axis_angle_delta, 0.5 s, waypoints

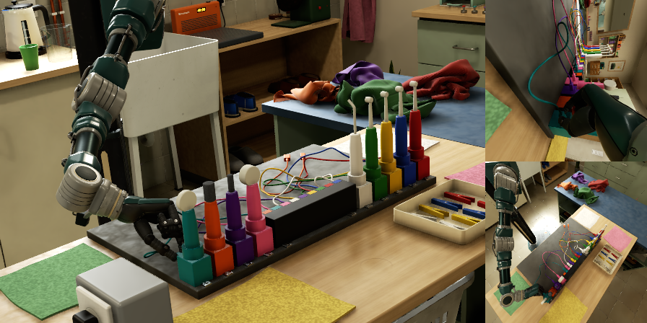R 96 -777 60, 47 -52 -72, 79 61 7, 0, tips 16 37 123, 17 58 125, 6 45 63, -10 43 56, -22 42 51. Base. Camera 155 -2103 710, 6 94 -34, 99 -9 -8

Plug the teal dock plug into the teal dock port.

position: 0.1 -0.2 -0.2; rotation: -0.81 -0.28 -0.52 0.4; gripper: 0.3; thumb: 0.0 -0.3 0.0; index: 0.0 0.2 0.0; middle: 0.0 0.0 0.0; ring: 0.0 0.0 -0.1; little: 0.0 0.0 0.0
base: 0.0 0.0 0.0
